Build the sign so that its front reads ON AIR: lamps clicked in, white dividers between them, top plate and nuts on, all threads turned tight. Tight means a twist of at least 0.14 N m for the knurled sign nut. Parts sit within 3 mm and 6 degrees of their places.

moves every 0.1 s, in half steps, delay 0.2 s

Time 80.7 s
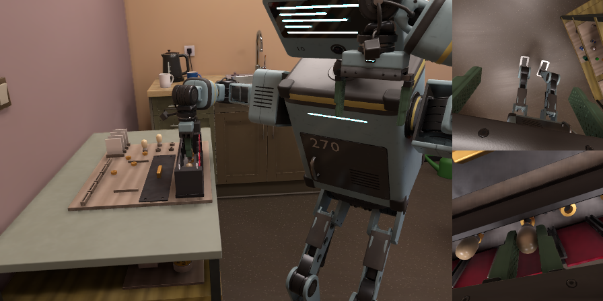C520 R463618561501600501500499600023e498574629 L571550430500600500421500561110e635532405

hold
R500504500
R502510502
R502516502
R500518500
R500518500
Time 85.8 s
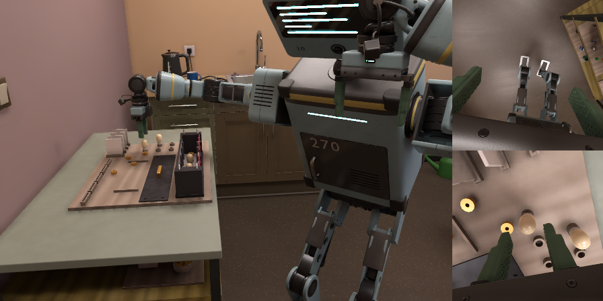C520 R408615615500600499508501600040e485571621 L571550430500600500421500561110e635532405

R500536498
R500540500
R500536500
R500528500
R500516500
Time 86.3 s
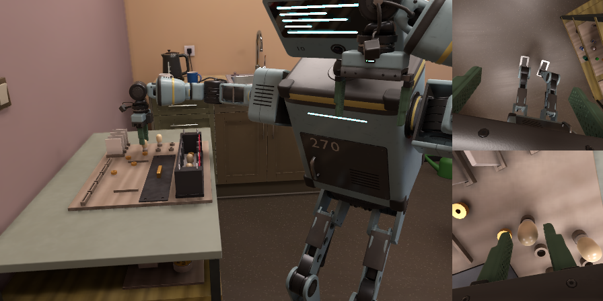C520 R408624615500600499509501600040e486572621 L571550430500600500421500561110e635532405

hold
hold
R500500500500500500460
hold
hold
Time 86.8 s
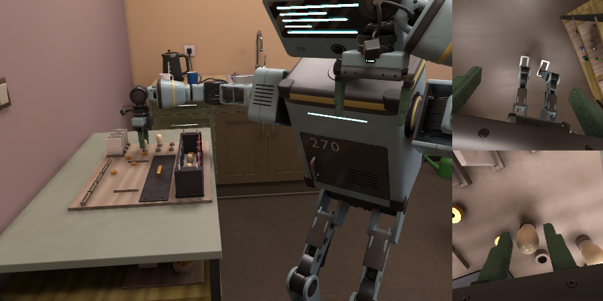C520 R408626615500600499509501600032e486573621 L571550430500600500421500561110e635532405

hold
R500496500
R500480500
R505462497
R525446481e516492516
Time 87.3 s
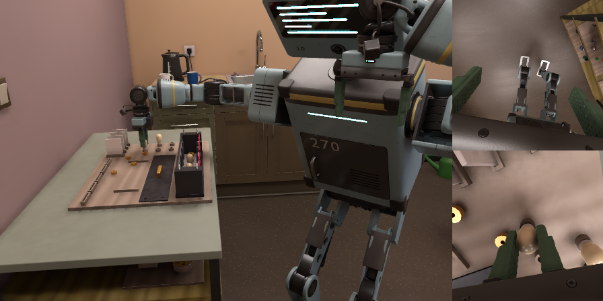C520 R408624615500600499509501600023e486572621 L571550430500600500421500561110e635532405

R547438466500498500500
R565442453500496500500
R577448444
R581452441498496498500
R581452441
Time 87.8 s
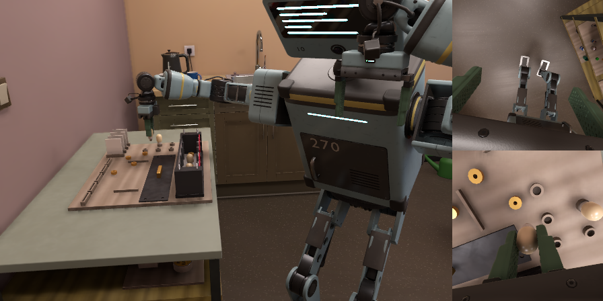C520 R422609606499600500507500600023e495573628 L571550430500600500421500561110e635532405

R581456439498496498500e526502516
R583462439500496498500e522498513
R588472436500496498500e524490516
R588484434498496498500e524492516
R588494434498496498500e519500511
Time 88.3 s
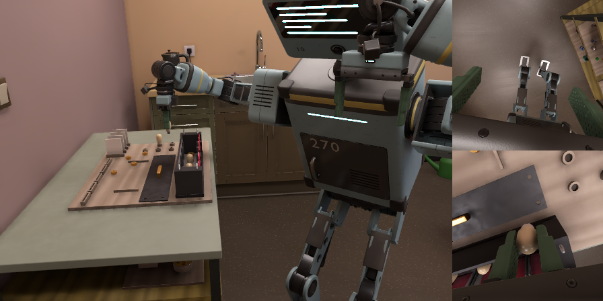C520 R444598590499600500503500600023e502574632 L571550430500600500421500561110e635532405

R581508441498496498500e513506506
R556534457e517506508
R529560478
R511572491
R502574498
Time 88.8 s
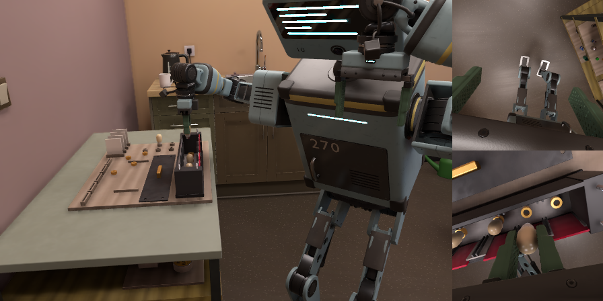C520 R461604577500600500500500600023e507575634 L571550429500600500421500561110e635532405

R500562500e514516502
R500544498e508514501
R500524498e502508498
hold
hold
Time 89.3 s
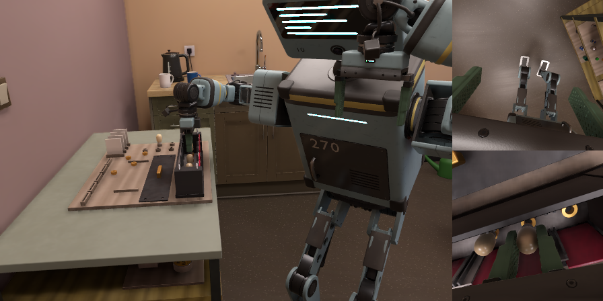C520 R462618577500600500501500600023e511578635 L571550430500600500421500561110e635532405

hold
R502504502
R502510502
R500516502
R500518500
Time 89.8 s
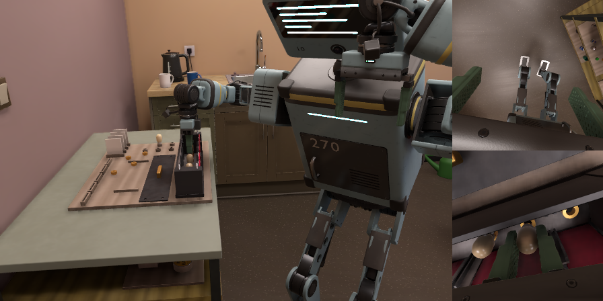C520 R462619577500600499501501600023e511578635 L571550430500600500421500561110e635532405

R500520500
R500520500
R500520500
R502524500
hold
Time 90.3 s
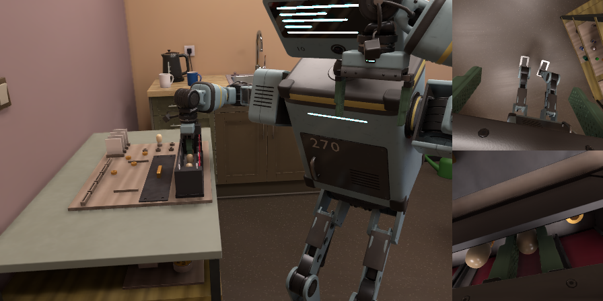C520 R462623577500600500501500600023e512578636 L571550429500600500421500561110e635532405

R502524500500498498500
hold
hold
R502510500500500498500
R502500500
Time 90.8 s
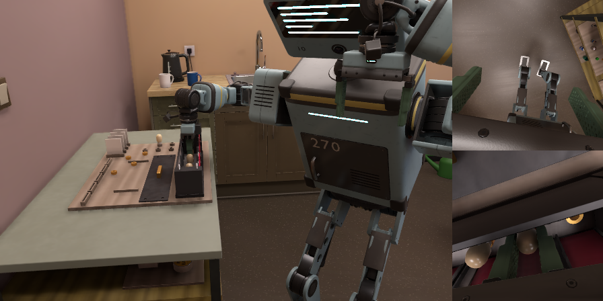C520 R462623577499600500500500600023e512579636 L571550429500600500421500561110e635532405

R502496500
hold
hold
hold
R502496500500500498510
hold
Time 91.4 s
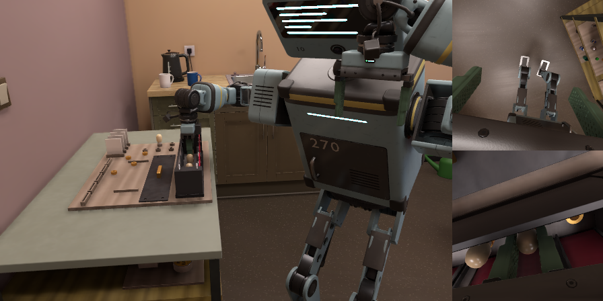C520 R462623577499600500500500600023e512579636 L571550430500600500421500561110e635532405

hold
hold
R498498500
R500484500
R500466500
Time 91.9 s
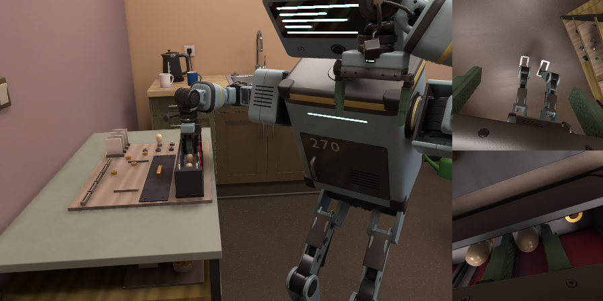C520 R462622577500600500500500600033e512579635 L571550430500600500421500561110e635532405

R500442500
R497424504
R485424520500504500500
R470434542500510500507e492488499
R455454562500514500500e501474506
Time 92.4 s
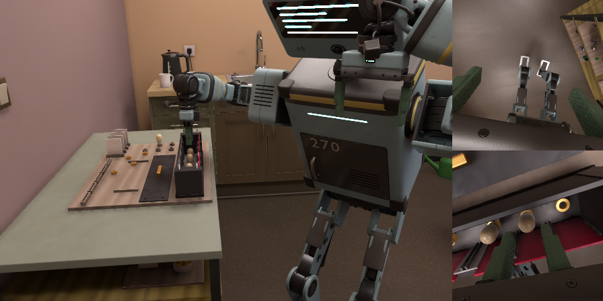C520 R461606579500600500501500600033e508578634 L571550429500600500421500561110e635532405

R445472575500516500500e505466505
R442486581502518500500e505476505
R442494581502518500500e498488500
R442506581502518500500e492496497
R440516580500518500500e492498497
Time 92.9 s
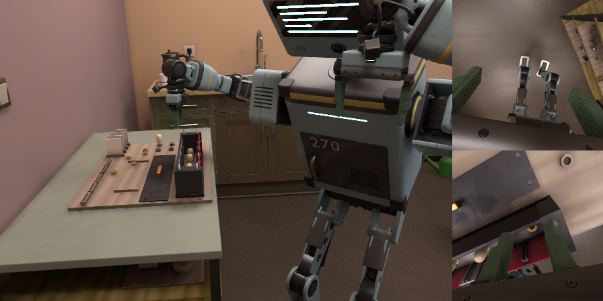C520 R447599598500600499516501599040e509572635 L571550430500600500421500561110e635532405

R442526581500518502500e485504494
R442536579502516502500
R443538577502516500500
R443536575502516500500
R447534573502516500500
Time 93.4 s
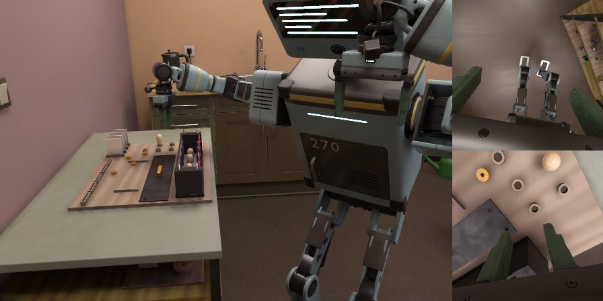C520 R431605619501600498532501595040e504572633 L571550430500600500421500561110e635532405

R455534564502514502500
R468534542502510502500
R483530520
R495518507
hold
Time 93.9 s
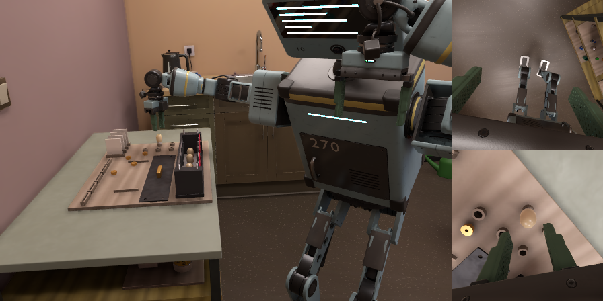C520 R421614633500600498541501591040e497572629 L571550430500600500421500561110e635532405

R500500500
hold
R500502500
R498514500
R498526500500502500500
R498534500e504500503
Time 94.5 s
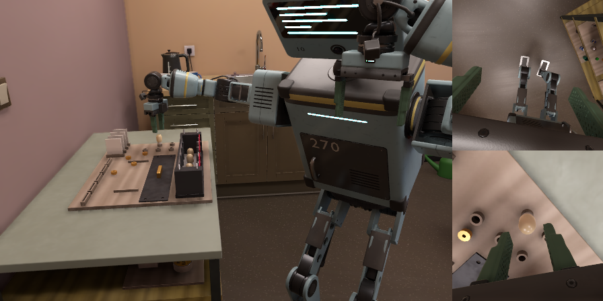C520 R421616633500600499541501591040e497573629 L571550430500600500421500561110e635532405

R500538500
R502536500
R500528500
R500516500
hold
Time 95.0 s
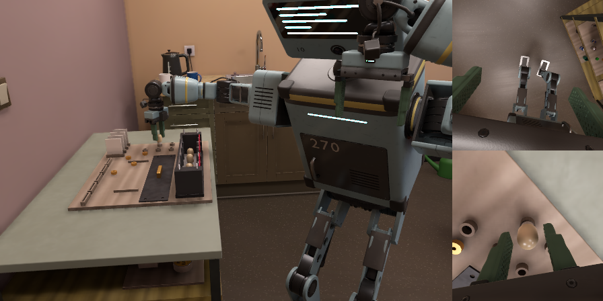C520 R421625633500600499542501591040e498574630 L571550430500600500421500561110e635532405

hold
R500500500500500500460
R500500500
hold
hold
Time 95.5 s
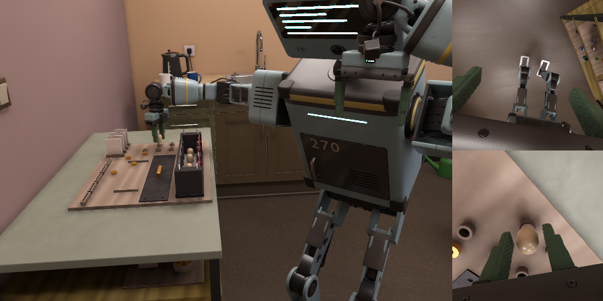C520 R420626633500600499542501591024e498574630 L571550430500600500421500561110e635532405

R500496500
R500482500
R503462496
R517444482500504500500
R533432466500510500500
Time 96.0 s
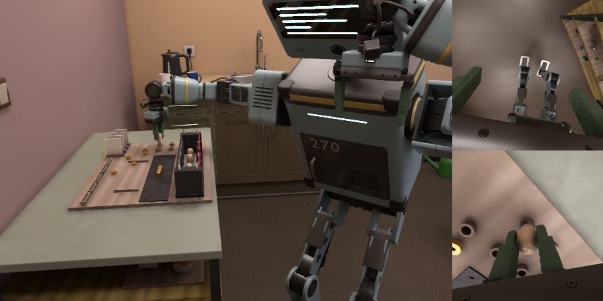C520 R421622632500600499542501591023e498573630 L571550430500600500421500561110e635532405

R549428450500512500500
R559434440500514500500
R562436434500516498500e532496515
R562440434498516498500e525492512
R564446432498516498500
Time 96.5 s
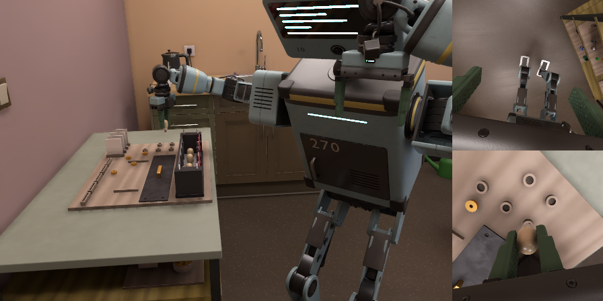C520 R434603619499600500552500585023e507573634 L571550430500600500421500561110e635532405

R566454431498518498500e517498506
R569468425498518498500e521494509 Le500498502
R573484423498518500500e525494510
R569504429498518500500e521498507
R557526441498514498500
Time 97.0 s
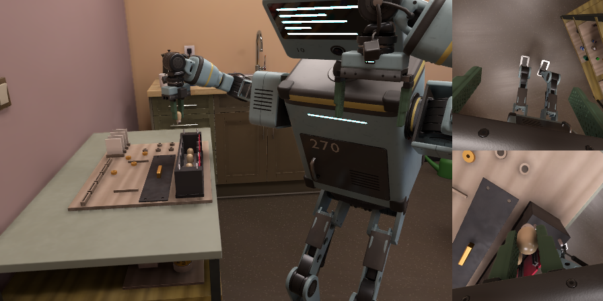C520 R452593600499600500565500576023e513571637 L571550430500600500421500561110e635531405

R533548464498508498500
R512566486
R501574496
R500574500
R500560500
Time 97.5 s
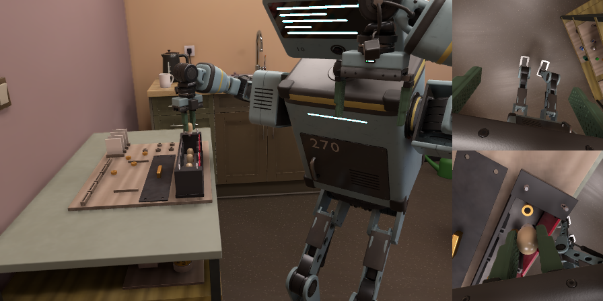C520 R460606592500600500570500571023e518575638 L571550430500600500421500561110e635531405

R500542500
R500522500
hold
hold
hold
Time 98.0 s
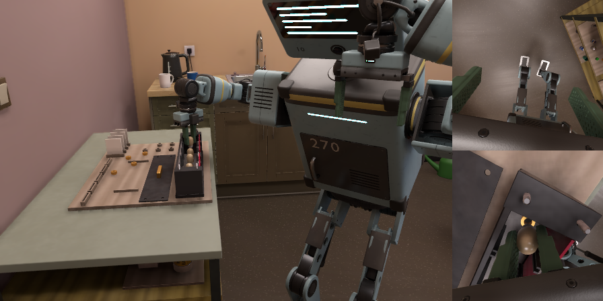C520 R460616592500600500571500571023e521577639 L571550430500600500421500561110e635531405

R500512500
R500524500
R502526500
R502522500
R500520500
R500520500e502498500
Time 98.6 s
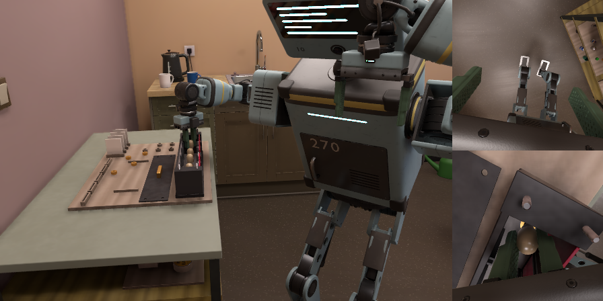C520 R460621592500600500570500571023e522578639 L571550430500600500421500561110e635531405

R500520500e502498500
R500524500e502498500
R500526500
hold
hold
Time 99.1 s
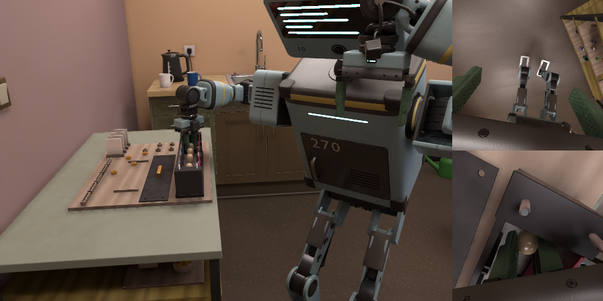C520 R460623592499600500571500571023e522577639 L571550429500600500421500561110e635531405

hold
R500510500
R500498500
R500496500
hold
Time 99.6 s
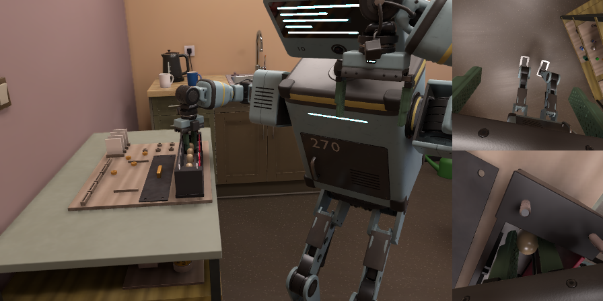C520 R460623592500600500570500571023e522577639 L571550430500600500421500561110e635531405

hold
hold
R500496498500500500510
R500496498500500500507
hold
hold
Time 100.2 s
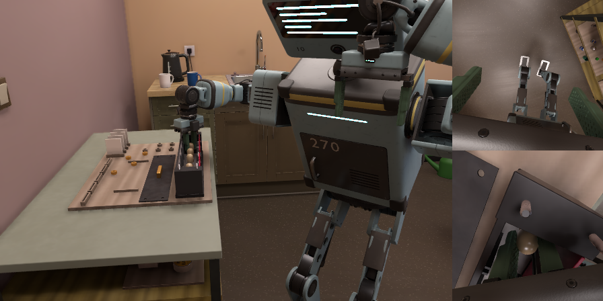C520 R460623592500600500571500571033e522577639 L571550430500600500421500561110e635531405

R500498502
R500484502
R500464500
R500436498
R497420495
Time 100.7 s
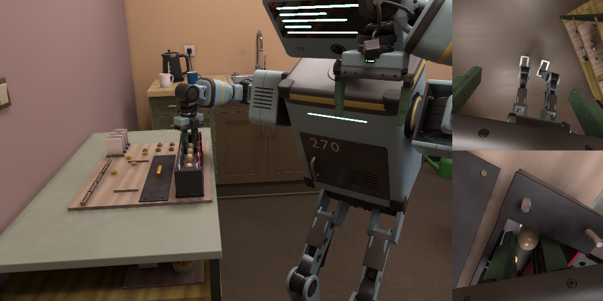C520 R460618592500600500571500571030e521577639 L571550430500600500421500561110e635531405

R475430480500492500500
R449452460500482500495
R431476446500476500500
R420494438500472500500
R416502436500470500500
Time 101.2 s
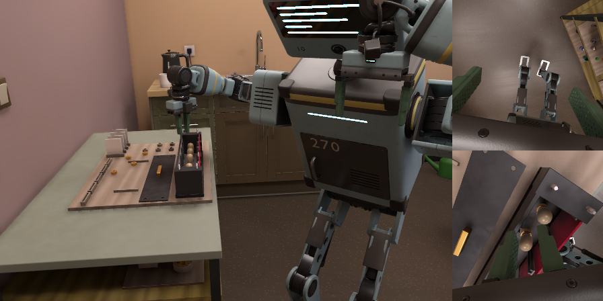C520 R451603585500600499562500578025e506573634 L571550430500600500421500561110e635531405

R416504434500472500500
R418504434500472500500
R416504436500470502500
R416504436500470502500
R416504434500472502500
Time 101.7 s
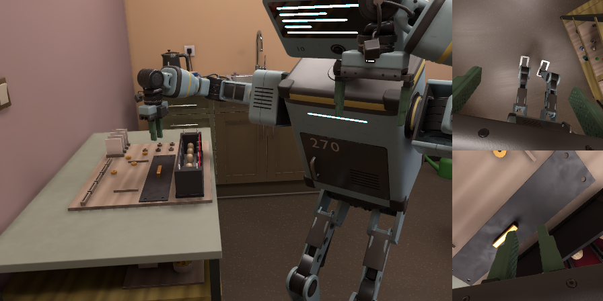C520 R428604567501600499538500592025e483568619 L571550430500600500421500561110e635531405

R416504434500472502500
R416504436500470502500
R416504436500470500500
R418504436500472502500e453470401 Le500500500
R422502440500474502500e460472397
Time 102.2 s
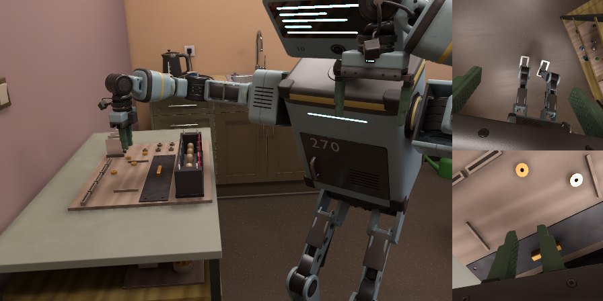C520 R406605549502600499512501599025e466563595 L571550430500600500421500561110e635531405

R427498447500476502500
R445504458500480502500
R463504473500486502500
R481502489
R494500499
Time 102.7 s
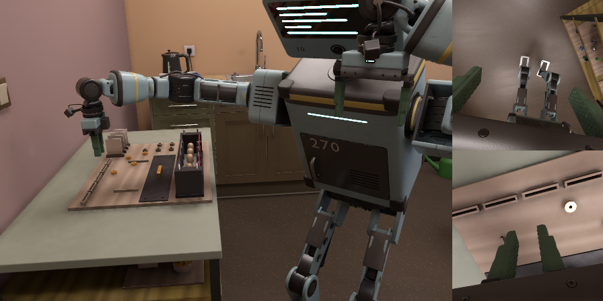C520 R390605535501600499492501600025e458558570 L571550429500600500421500561110e635531405

hold
hold
hold
B497497500
R500500500 B491491500
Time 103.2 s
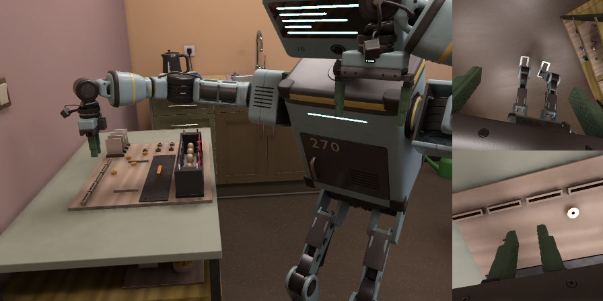C520 R389605535501600499491501600025e458558569 L571550430500600500421500561110e635531405

B485485500
B479480499
B474476499
B470472500
B466468500
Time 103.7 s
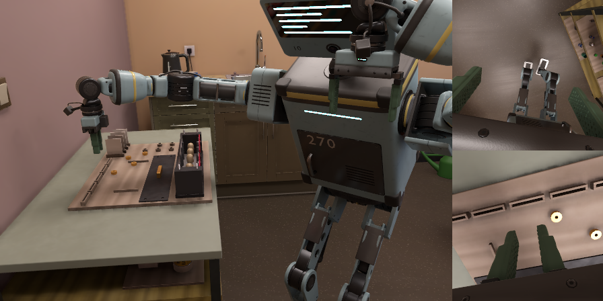C520 R388605548501600499492501600025e457558582 L569550442500600500421500561110e634531417

B463465500
B463464500
B463465500
B463465499
B465467499
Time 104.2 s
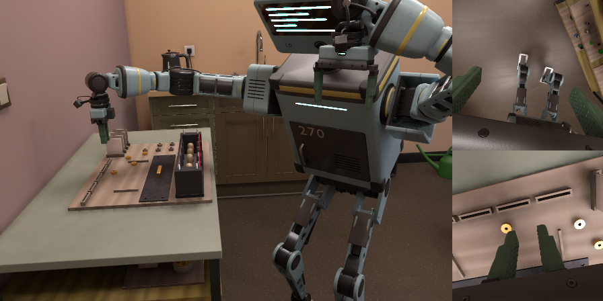C520 R385605575501600499492501600025e454558608 L567550469500600500421500561110e631531444

B468470500
B471473500
B476477500
B482483500
B488489500
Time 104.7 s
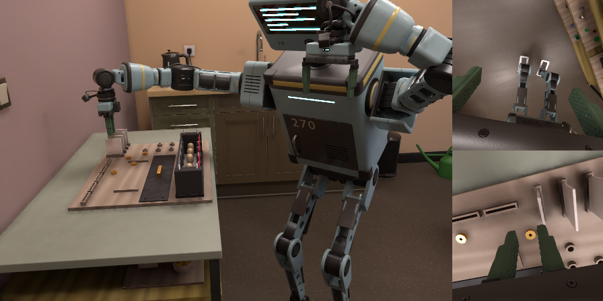C520 R383605598501600499492502600025e452558632 L565550492500600500421500561110e629531467

B494494500
hold
hold
hold
hold
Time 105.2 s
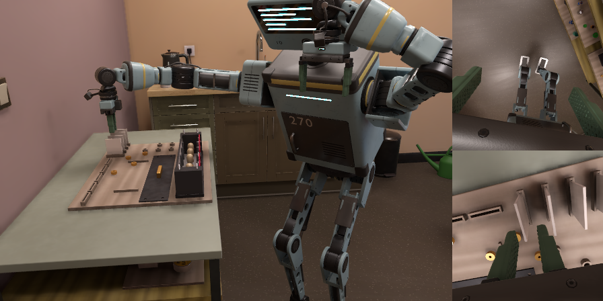C520 R382605602501600499492501600025e452558636 L564550496500600500421500561110e628531472

hold
hold
hold
R500502500
R498516498
R497532495
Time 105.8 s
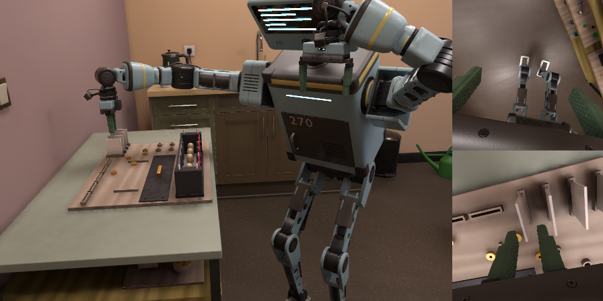C520 R382605602501600499492501600025e452558636 L564550496500600500421500561110e628531472

R497542494
R497548495500498502500
R498544498
R500534500
R500518500
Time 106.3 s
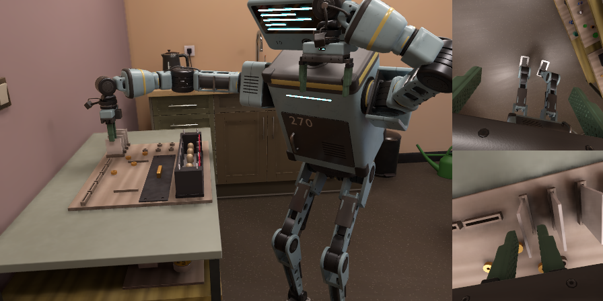C520 R382616601500600499491501600025e451562636 L564550496500600500421500561110e628531472

hold
hold
R500498500500500500475
hold
R500500500
hold
